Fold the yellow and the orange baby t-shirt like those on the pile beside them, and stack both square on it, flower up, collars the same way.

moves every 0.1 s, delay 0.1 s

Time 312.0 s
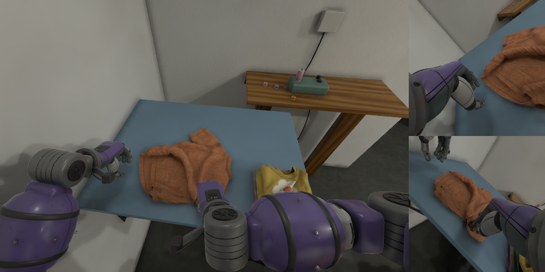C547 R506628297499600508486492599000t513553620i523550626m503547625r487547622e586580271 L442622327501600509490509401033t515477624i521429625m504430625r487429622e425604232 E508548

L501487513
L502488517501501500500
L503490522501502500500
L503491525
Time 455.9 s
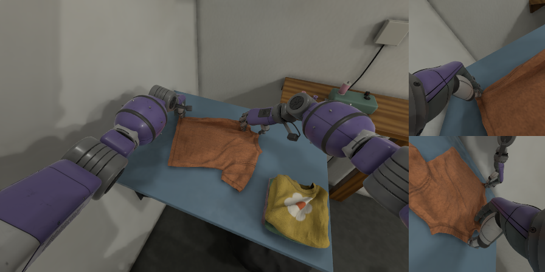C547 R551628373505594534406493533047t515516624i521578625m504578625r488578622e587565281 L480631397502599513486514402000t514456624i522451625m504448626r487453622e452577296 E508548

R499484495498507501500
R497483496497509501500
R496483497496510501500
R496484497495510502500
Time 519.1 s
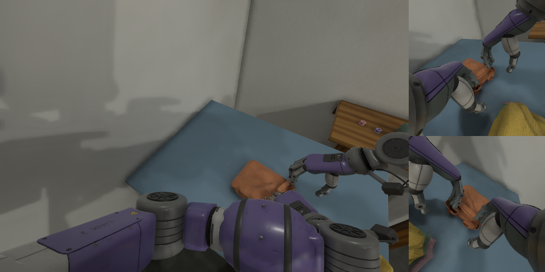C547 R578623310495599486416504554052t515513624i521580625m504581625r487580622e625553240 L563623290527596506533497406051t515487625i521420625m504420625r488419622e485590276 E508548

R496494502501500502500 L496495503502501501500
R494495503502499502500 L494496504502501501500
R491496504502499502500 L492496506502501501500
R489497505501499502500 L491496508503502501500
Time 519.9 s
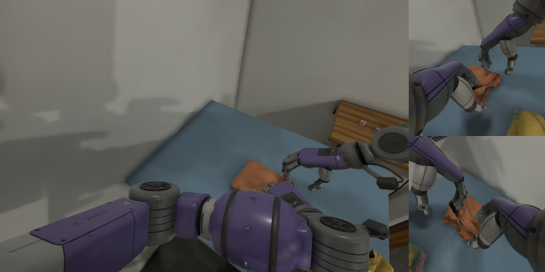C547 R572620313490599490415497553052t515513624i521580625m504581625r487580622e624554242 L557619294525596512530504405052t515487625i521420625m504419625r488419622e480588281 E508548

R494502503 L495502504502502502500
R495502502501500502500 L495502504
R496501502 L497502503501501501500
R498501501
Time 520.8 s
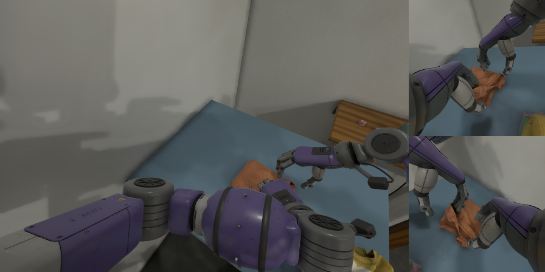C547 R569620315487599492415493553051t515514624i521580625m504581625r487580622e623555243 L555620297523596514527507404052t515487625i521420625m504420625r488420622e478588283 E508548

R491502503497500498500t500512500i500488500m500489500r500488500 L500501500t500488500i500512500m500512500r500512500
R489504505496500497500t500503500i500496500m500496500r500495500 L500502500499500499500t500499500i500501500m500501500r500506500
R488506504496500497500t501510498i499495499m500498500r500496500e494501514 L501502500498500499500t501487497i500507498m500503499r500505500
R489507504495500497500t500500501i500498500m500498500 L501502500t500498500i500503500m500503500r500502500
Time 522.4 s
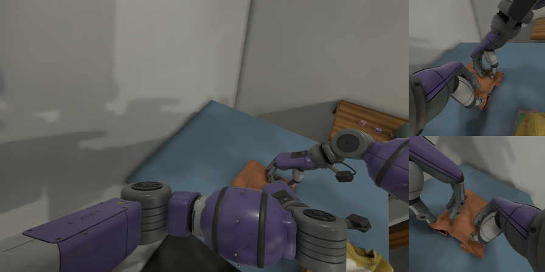C547 R563631315494597477415507553022t514528625i521565625m504566625r487566622e618560252 L557624296527596507527499404022t515471624i521435626m504435625r488433622e478590281 E508548

R509501494 L505506496498501499500
R510501493 L506505496
R511500493 L507504495498500499500
R512500492 L508504495498501499500
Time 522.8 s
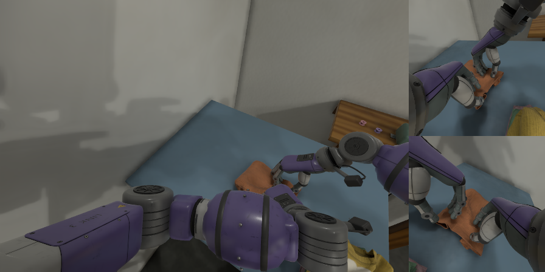C547 R567631312494597477415507553022t514528625i521565625m504566625r487566621e620559248 L559626294528596504527497404022t515471624i521435626m504435625r488433622e479591279 E508548

R512500493501500499500 L507504495
R512500493 L508504495499501499500
R512499493 L508503494e506499499
R511499493 L508502495499500499500
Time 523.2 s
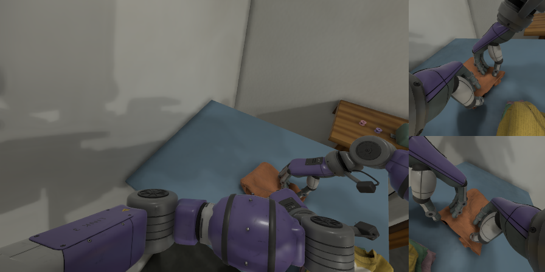C547 R572630309495598478415507553022t514528625i521565625m504566625r487566621e622557245 L563628292530595502525494403022t515471624i521435626m504435625r488433622e481591278 E508548

R511499494501500499500 L507502495499500500500
R510499495 L507502495498501500500
R510499496 L507502495
R509499496 L506501495
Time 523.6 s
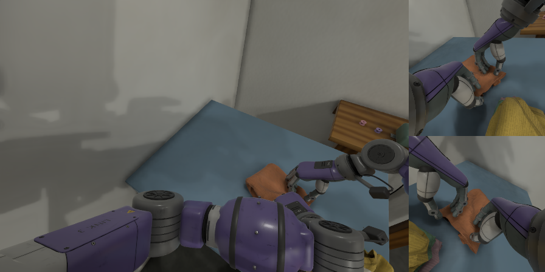C547 R577630307495598479415507553022t514528625i521565625m504566625r487566621e624556241 L566628289530595500525492403022t515471624i521435626m504435625r488433622e484591277 E508548

R508500496501500500500 L505500496
R507500497 L505500497499500500500
R504499498 L503500498
hold
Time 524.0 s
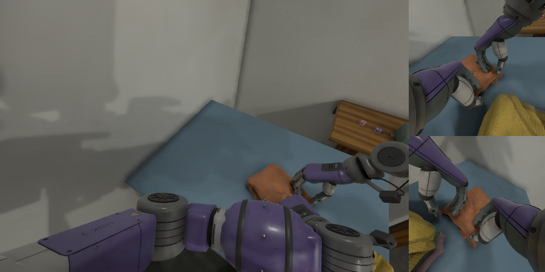C547 R580630306495598480415507553022t514528625i521565625m504566625r487566621e624555239 L568629288530595499525491403022t515471624i521435626m504435625r488433622e486590276 E508548

R500500500 L500500500
hold
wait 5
R500496500 L500497500501501500500
R500492500501501501500 L500493499502502500500
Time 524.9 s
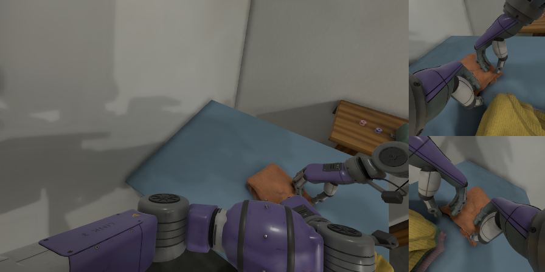C547 R580629305495598480415507553022t514528625i521565625m504566625r487566621e625555239 L568628288530595499524491403022t515471624i521435626m504435625r488433622e486590276 E508548

R501489500501502502500 L500490499503502500500
R501488499501503502500 L499489499504503501500
R501488499502503503500 L499488499505504501500
R501488500503504504500 L499488499506504501500
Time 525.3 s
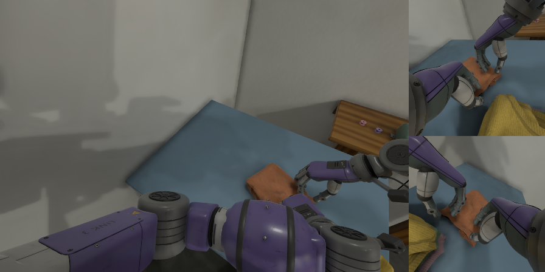C547 R580625305493598482417504556022t514528625i521565625m504566625r487566621e626552237 L568624287529596502521496402022t515471624i521435626m504435625r488433622e486589277 E508548

R502488500504504505500 L498489499506504501500
R501489500504504505500 L498490499505504501500e499494507
R501491500503504504500 L497492500505504501500e498494508
R501492501503504504500 L497493500505504501500
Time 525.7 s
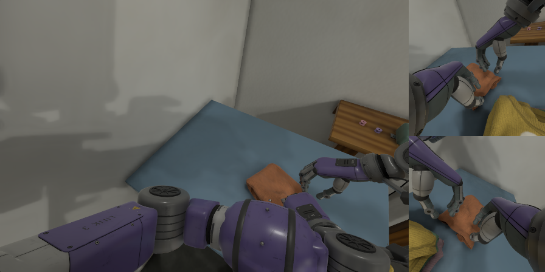C547 R580620306485598488420495560022t514528625i521565625m504566625r487566621e627550232 L567620287529595509515504401022t515471624i521435626m504435625r488433622e485587280 E508548

R502494501503504504500 L497496500504503501500
R501496500502503503500 L498496500503502501500e498502498
L499498500502501500500
R500499500
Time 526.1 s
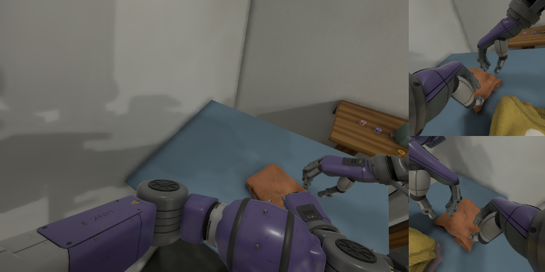C547 R580618306480598492424490564022t514528625i521565625m504566625r487566621e628549230 L566618288528595513511510401022t515471624i521435626m504435625r488433622e484588280 E508548

hold
hold
R500501500500501500500t501495500i500505500m500505500r500505500 L499501500500499500500t500506500i500494500m500494500r500495500
R500503499t501490500i500510500m500510500r500511500 L498503501500498501500t500511500i500489500m500489500r500490500
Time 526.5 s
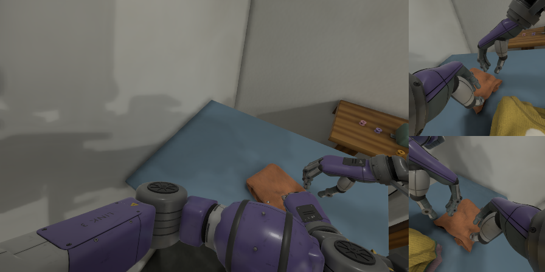C547 R580618306480598492424490564024t515527625i521566625m504567625r487567621e628549230 L566618288528595513511511401024t515473624i521434626m504433625r488433622e484588280 E508548

R500504498500502500500t500485500i500515500m500515500r500513500 L498504501500497501500t500516500i500484500m500485500r500485500
R500505498500502501500r500512500 L497505501500497501500
R500506498500503501500i500507500 L497505502500496501500
R500507498499503500500r500503500 L496506502500495501500
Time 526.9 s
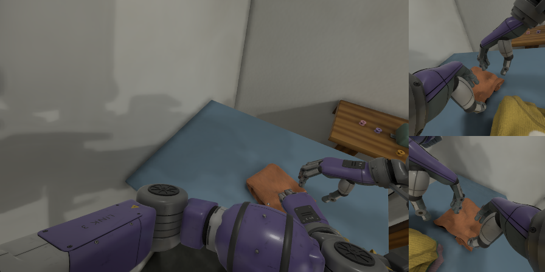C547 R580620305479597492426489567053t515513625i521581625m504581625r487582621e628549229 L564620288526595514515511402054t515488624i521418626m504419625r488418622e485589279 E508548

R500506497499503500500 L496506502500495501500
R500506497500503500500 L496506502499495501500
R500505498500503500500 L497506502499496501500
R499505498 L497505501500496501500
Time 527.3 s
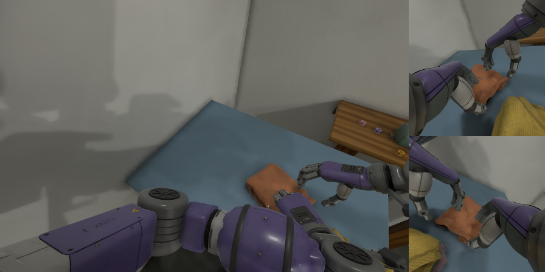C547 R580623304479597493429490570054t515512625i521582625m504582625r487582621e628549228 L563623289524596515522510403055t515489624i521418626m504419625r488418622e485590277 E508548

R499505498500502501500 L497504501500497501500
R500504498500502501500 L497503501500497500500
L498502501
R500500500
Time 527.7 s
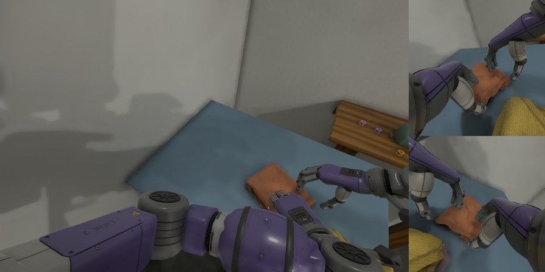C547 R580624304478597493431489571054t515512625i521582625m504582625r487582621e628549228 L562624290523596516526510404055t515489624i521418626m504419625r488418622e485590276 E508548

hold
hold
R500502500 L500502500
R500504501 L500505500
R500507501 L500507500
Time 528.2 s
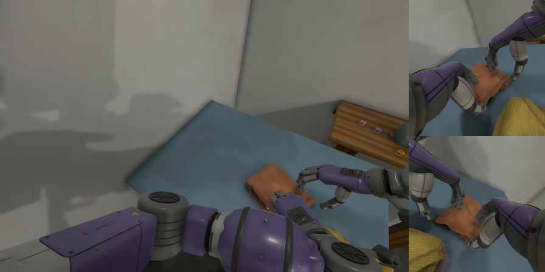C547 R580625304478597493431489571054t515512625i521582625m504582625r487582621e628550228 L562625290523596516526510404055t515489624i521418626m504419625r488418622e485591276 E508548

R500508501e499502505 L500507500
R500509500 L500509501e498506493
R499509501 L500509501e498508490
R499510500 L500510500
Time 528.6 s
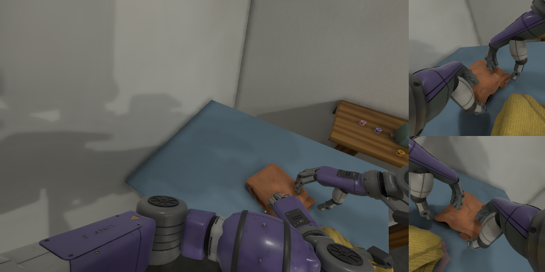C547 R580628304478597493431489571054t515512625i521582625m504582625r487582621e628551229 L562628290523596516526510404055t515489624i521418626m504419625r488418622e484593274 E508548

R500510501 L500510500
R500509501 L500509500
R499508501 L499508500
R500507501 L500507500
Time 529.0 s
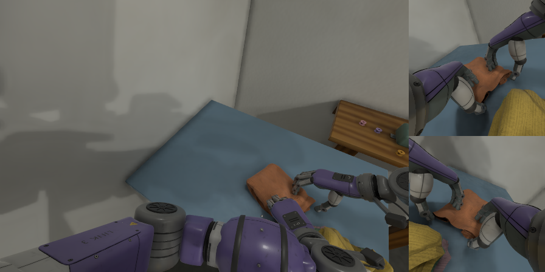C547 R580632305478597493431489571054t515512625i521582625m504582625r487582621e627553231 L562632290523596516526510404055t515489624i521418626m504418625r488418622e483594272 E508548

R500506500 L500506500
hold
R500502500
hold
R500501500 Lr500500499
Lm500500501
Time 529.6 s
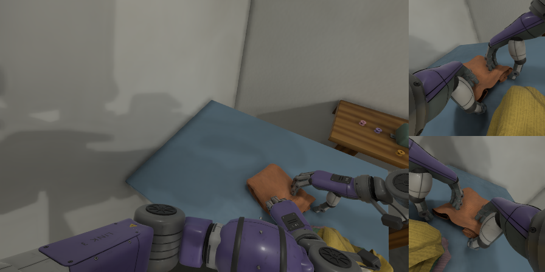C547 R580633305477597493431489571054t515512625i521582625m504582625r487582621e627554231 L562633290523596517526510404056t515489624i521418626m504418625r488418621e483594272 E508548

Rm499501501
hold
hold
hold
Rm500501500 Lr500500501
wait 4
Lm500500499
Lr500500499
hold
hold
R500502501t500501500i500498500m500499501r500498500 L500502501t500498500i500501499m500501500r500502500
R499502501500500500500t500505500i500495500m500495500r500495500 L499502502501500501500t500495500i500505500m500504501r500505501e499503496
R498503501 L499502503t500495500e499505494
R499503501500500500500i500495500m500495500r500495500 L500502502501500500500t500495500i500505500m500504500r500505500e498505494
R499503501500500500500t500504500i500495500m500495500r500495500 L500502502t500496500i500505500m500505500r500505500e498503496
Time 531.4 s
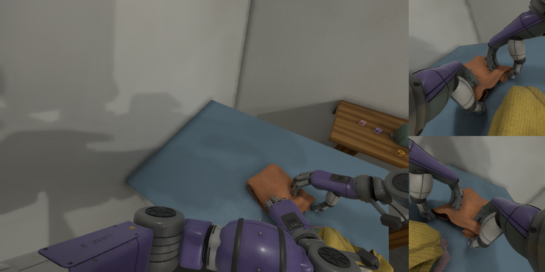C547 R579634305477597494431488571048t515516625i521578625m504579625r487578621e627554231 L561634291522596518526512404049t515485624i521421625m504421625r488421622e483595271 E508548

R499503501t500504500i500495500r500495500 L499502502t500496500i500505500r500505500
R499503501t500504500i500495500m500496501r500495500 L499502503t500496500i500505500m500504500r500505500
R499503501t500505500i500495500m500496501r500495500 Lt500496500i500505500m500504500r500505500
Rt500505500i500494500m500496501r500495500 L500502502t500496500i500505500m500504500r500505500
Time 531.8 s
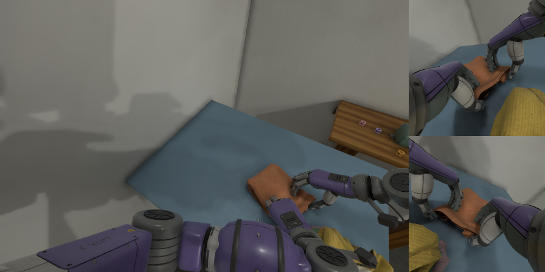C547 R579634306477597495431487571038t515520625i521572626m504574625r487572622e626555232 L561634292522596518526513404038t515480624i521428625m504426625r488427622e483596270 E508548

R500503500t500505500i500494500m500496501r500495500 L500502502t500496500i500505500m500504501r500505500
R499504501499500500500t500505500i500494500m499495501r500495500 L500502503t500496500i500505500m500504501r500505500
R499504501t500506500i500494500m499495500r500495500 L500503503t500496500i500505500m500504501r500505500
R499504500t500506500i500493500m500495500r500495500 L500503502t500496500i500506500m500505500r500506500
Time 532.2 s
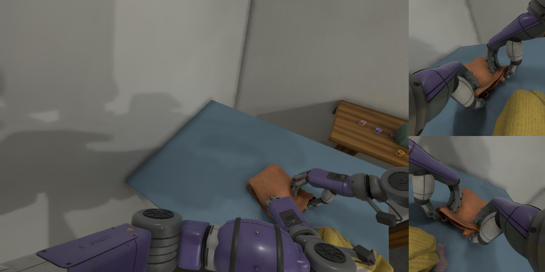C547 R578634307476597495431487571026t515526625i521566626m504569625r487566622e626555233 L561634293522596519526513404028t515475624i521434626m504430625r488432622e482596270 E508548

R500504500t500506499i500493499m500495500r500495500 L500503502t500496500i500506500m500504500r500506500
R500504501t500506499i500493499r500495500 L500503502t500496500i500506500m500504500r500506500
R499504501t500506499i500493499m500496500r500495500 L499503502t500496500i500506500m499504501r500506499
Rt500504500m500496501r500494500 L500503502t499496500i500506500m499504501r500506499
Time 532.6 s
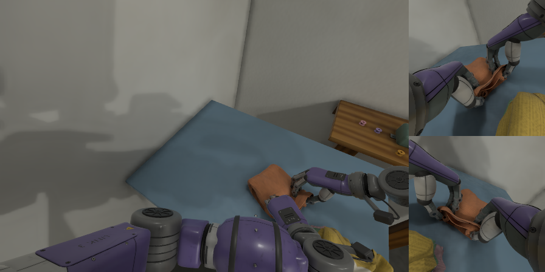C547 R577633308476597495431487571015t515532624i521560626m504564625r487560622e626556233 L561634294522596519526513404018t516471624i521440626m505435625r488437622e482595271 E508548

R499504500t500504500i500494500r500494500 L500503503t499495500i500507500m500504501r500506500
R499504500t500504500i500494500m500496501r500494500 L500503503t500495500i500507499m500504500r500505500
R499505501t500506499i500493499m500502500r500494499 L500504502t500495500i500508499m500504501r500505500
R500505500t500507499i500492498r500494499 L500504501t500494499i500507498m500504500r500506500
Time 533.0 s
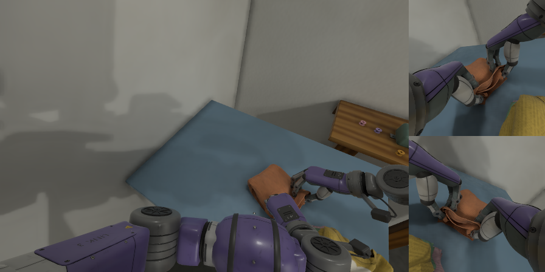C547 R576633309476597495431487571009t515533625i522556627m504560625r487554622e626556234 L560633295522596519526513404008t515467625i521447626m504440625r488443622e482595271 E508548

Rt500503499i499492498r500494500 Lt500493500m500504501
Rt500511497m500499501r501500500 Lt500496499i500504499m500499500r500506500
Rt502528489i498484493m500494499 Lt502480493i499511496m500504499r500506499
Rt505542478i497476487m500490497 Lt504464483i497521490m500509496r500506499
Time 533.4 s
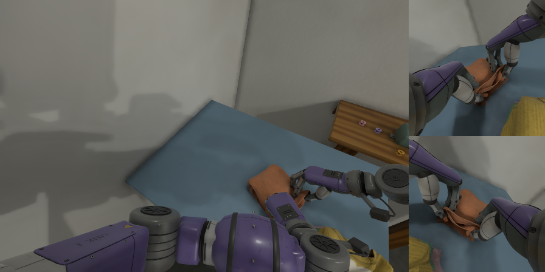C547 R576633309477597495431487571008t515534625i521553626m505560624r487550622e626556234 L560633295522596519526513404005t515466626i522449626m504443625r487448622e481595272 E508548

Rt506544474i497473485m500489495r499500500 Lt506454474i496528485m501513495r501508496
Rt505541475r500499500 Lt506456474
Rm500490496 Lt506456474r501505498
Rt506540476i497471485 Li496529484r501502500
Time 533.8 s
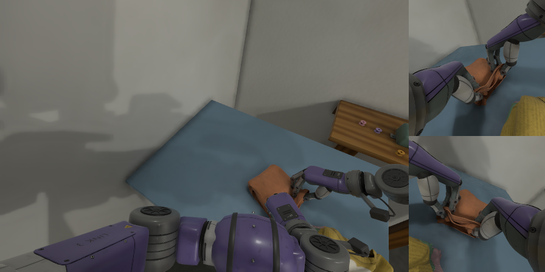C547 R576633309476597494431487571002t515539624i521555626m504558623r487551622e626556234 L560634295522596518526512404000t515463625i522449626m505448623r488456619e481595271 E508548

Ri497470485
Rm501490496r500499500 Lr500501500
hold
hold
Rt506541475m500490496 Lr500501500
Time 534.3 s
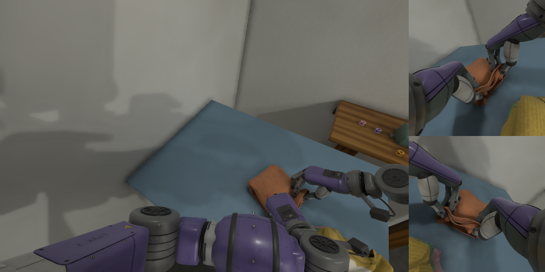C547 R576633309476597494431487571002t515539624i522555627m504558623r488550622e626556234 L560634295522596518526512404000t515463625i522448626m505448623r488458619e481595271 E508548

hold
Rt506541476
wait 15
R501502499 L500501500
R500500500 L500498501
R500497500i497469484 L500496501
R500494501 L500493501
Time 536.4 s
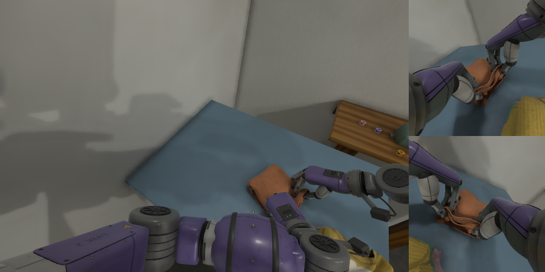C547 R576633308477597494431488571001t515540624i521555627m504558624r488550622e626556234 L560633295522596518526512404000t515463625i522448626m505447623r488458619e481595272 E508548

R500492501m500489495 L499492501
R499491501 L499491501
R499491501 L499491501
R499492502r500499500 L499492501
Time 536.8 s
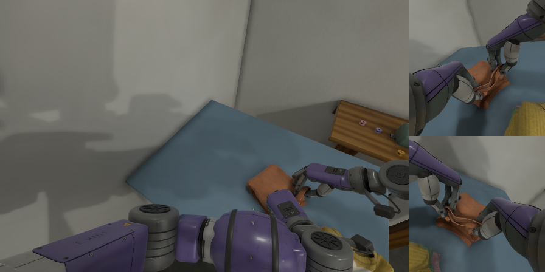C547 R576629309477597494431488571001t515540624i521555627m503557624r488550622e626554233 L560629295522596518526512404000t515463625i522448626m505447624r489458619e481595272 E508548

R499493501 L499493501
R499495500 L500495501
R500497500 L500497501
hold
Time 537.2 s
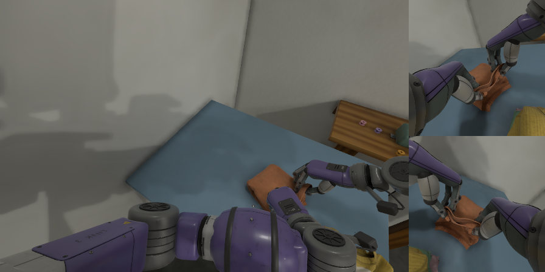C547 R576627309477597494431488571001t515540624i521555627m503557624r488549622e626553233 L559627296522596518526512404000t515463625i522448626m505447624r489458619e481594273 E508548

hold
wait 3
R499502500 L500502500e500498503
R499503501 L499503501
R499505502499500499500 L498504502499500501500
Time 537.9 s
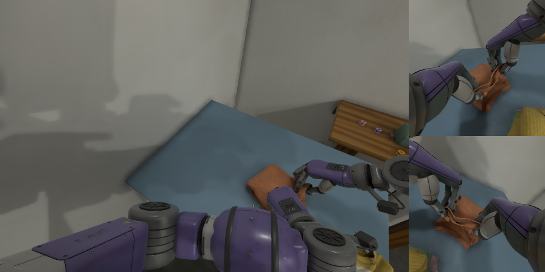C547 R575627309477597494431488571001t515540624i521555627m503557624r488549622e626554233 L559627296522596518526512404000t515463625i522448626m505447624r489458619e481594274 E508548

R499505502 L498505502498500501500
R498505502 L498506503
R498506502499500499500 L498506503499500500500
R499506502 L498506502499500500500
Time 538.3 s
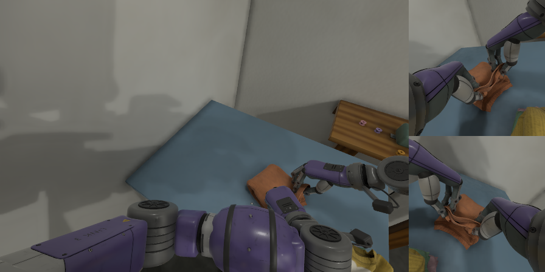C547 R575629310478597493431489571001t515540624i521555627m503557624r488549622e625555235 L558629297521596516526511404000t515463625i522448626m505447624r489458619e480594274 E508548

R499505502 L498505502498500500500
R499504502500500499500 L498505502
R499504502 L499504502
hold
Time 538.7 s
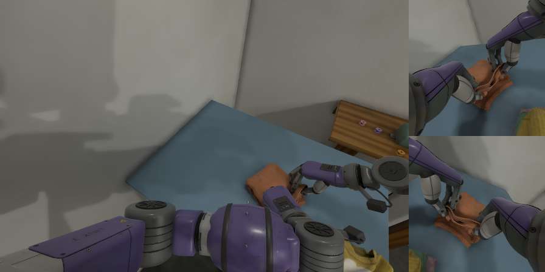C547 R575631311479597492431491572001t515540624i521555627m503557624r488549622e625556236 L558631298521597515526509404000t515463625i522448626m505448624r489458619e479595274 E508548

hold
hold
R501500499m501490496 L500500498t506457475
R502500498499500500500t504530484i498478490m501496498r499506501 L500500497t504467484i497520491m499502498r499493502
R502500497t501502497i500505499m501511501r499516501 L501500496499500500500t501496497i499495499m499486501r498476504
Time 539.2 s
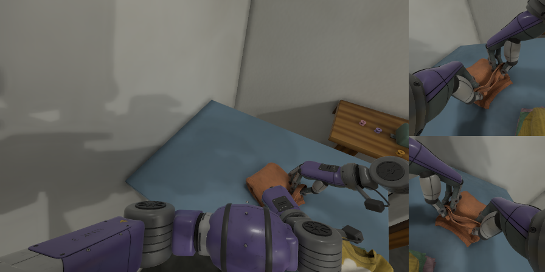C547 R575631311479597492431491572001t515540624i521555627m503557624r488549622e625556236 L558631298521597515526509404000t515463625i522448626m505448623r488458619e479595273 E508548

R502500497t500476501i500522499m501520501r499534501 L501500497t500523501i499475501m499472502r498463503
R502501497t500469501i499527498m500524501r500526500 L501500497t500529500i499471500r500470501
R503501498t500468501i499525498m500518501r501515499 L501500496t500530500i499476498m500481500r501484499
R503500498t500486500i500511499m500509500r501507498 L502500496t500513499i500487498m500492500r501490499
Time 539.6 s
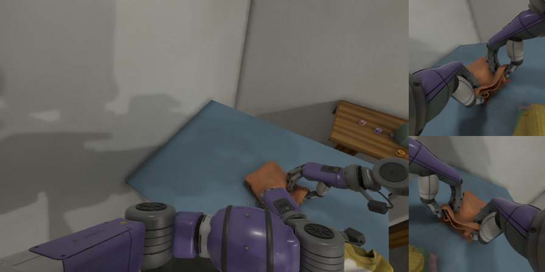C547 R576632310479597491431491572045t515518625i521578626m504579625r487579623e625556235 L558631296521597514526508404045t515483625i521424627m504422626r487423623e480595273 E508548

R503500497 L502500496t500503500i500495499
R502500497500500499500t500501500 L501501497
R502500498i500499500r500501500 L500501497
R502500498t500501500 L501500497
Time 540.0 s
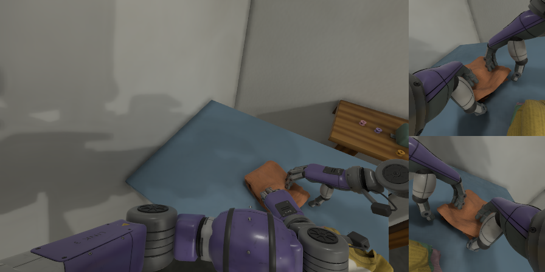C547 R577632309480598491431492572059t515509624i521584625m504584625r488584621e626555234 L558632295521597514526508404059t515491625i521416625m504416625r487416622e480595272 E508548

R503500497 L501500496
R503500497 L501500496499500500500
R502500498 L501500496
R502500498499500500500 L501500497
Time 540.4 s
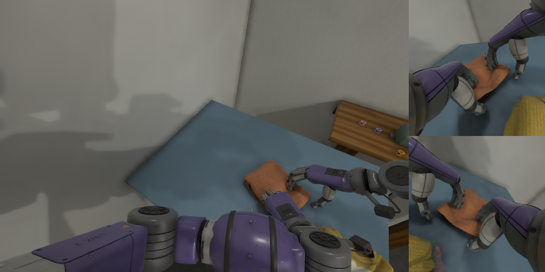C547 R578632308480598491431492572059t515510624i521584625m504584625r488584621e626554233 L559631293521597513526507404059t515490625i521416625m504416625r487416622e481596271 E508548

R503500497 L501500497
R503500497 L501500497
R502500497 L501500497
R502500497 L501500497
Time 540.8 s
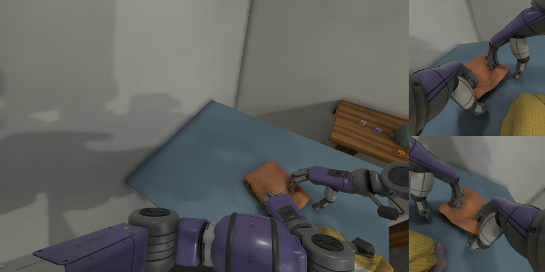C547 R579631306480598491431493572059t515510624i521584625m504584625r488584621e626554232 L559632292521597513526507404059t515490625i521416625m504416625r487416622e481596271 E508548

R503500498 L501500497
L501500497
hold
L500500500
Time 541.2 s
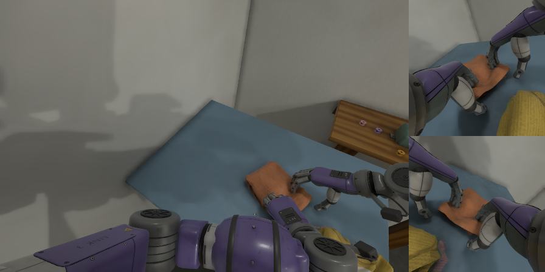C547 R580631306480598491431493572059t515510624i521584625m504584625r488584621e627554232 L560632291521597513526507404059t515490625i521416625m504416625r487416622e482596270 E508548

hold
hold
R500501499501500500500 L500501500501500500500
R500502499502500501500 L500502500502500500500
R500503499503500503500 L500503500504500501500
